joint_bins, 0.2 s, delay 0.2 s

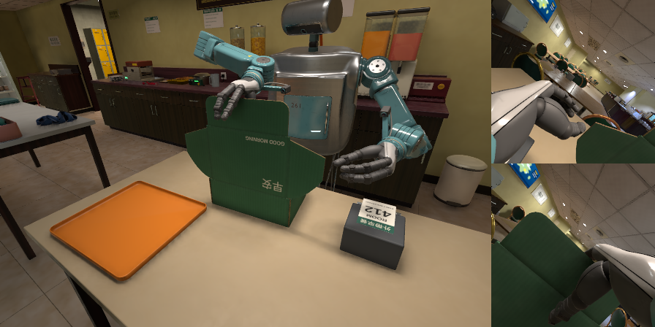R joints 124 22 -112 98 34 -72 100, 675 -91 286, 57 -6 -82, 81 -9 58, 96, tips 15 -12 123, 21 104 125, 4 106 125. L joints 44 31 -22 94 52 -31 75, 679 168 213, 41 -90 -15, -91 -42 0, 22, tips 15 -28 125, 21 -65 125, 4 -65 125. Torso joints 246. Base. Camera 1181 153 458, -82 -35 -45, -38 92 -3

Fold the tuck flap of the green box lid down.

121 128 121 139 93 108 147 255 128 128 128 128 128 128 128 128 128 128 128 128 128 128 128 128 58 128 128 128 128 128 128 128 128 128 128 128 128 128
